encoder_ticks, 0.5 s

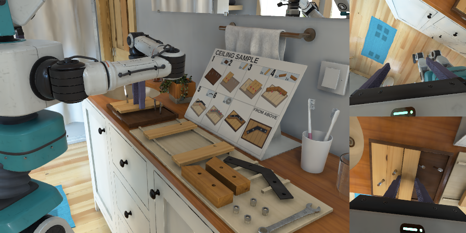R joints 91 32 -82 88 92 -98 91, 501 -149 44, -2 1 -100, -57 -82 0, 49. L joints 155 68 -115 121 -51 108 -125, 290 300 223, 0 0 -100, 0 -100 0, 128. Torso joints 345. Base. Camera -497 -796 439, 84 41 -36, 43 -90 -1
3079,2412,1110,3051,3090,935,3084,49,3807,2818,744,3426,1467,3281,626,128,345,0,0,2048

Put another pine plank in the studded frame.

3075,2407,1106,3048,3079,940,3084,39,3807,2817,744,3426,1467,3280,626,128,345,0,0,2048
